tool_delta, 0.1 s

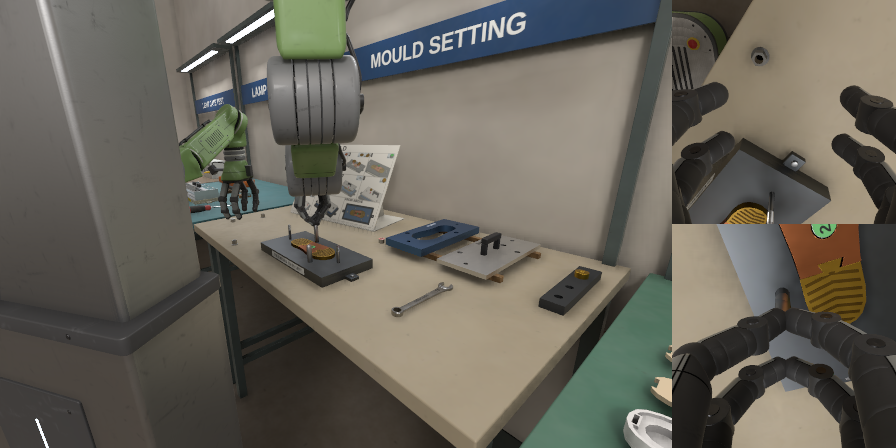R -71 240 851, 0 100 0, -93 0 -37, 0, tips 19 -4 146, 18 7 146, -18 6 146, -18 -4 146. L -289 225 920, 1 100 0, 28 0 96, 70, tips 18 43 147, 18 -43 147, -18 -43 147, -18 43 147. Base. Camera 325, -1 29 96, 100 3 0

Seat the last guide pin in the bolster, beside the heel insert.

R501500511500500500501t500517491i500475486m500476487r500525486 L500501500500500500499t500500500i500499500m500500500r500499500 B500500500
